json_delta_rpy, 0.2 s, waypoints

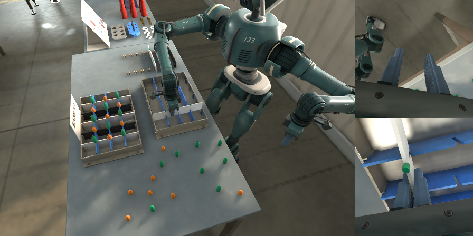R 495 -34 67, -4 1 -100, -38 -93 0, 4. L 275 445 175, 1 0 -100, 96 27 0, 32. Base. Camera 931 558 898, -40 -50 -76, -78 62 0

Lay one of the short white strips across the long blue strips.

{"right": {"position": {"x": 0.6, "y": -0.5, "z": -2.0}, "rotation": {"roll": -0.6, "pitch": -0.8, "yaw": 0.0}, "grip": 0.00}}
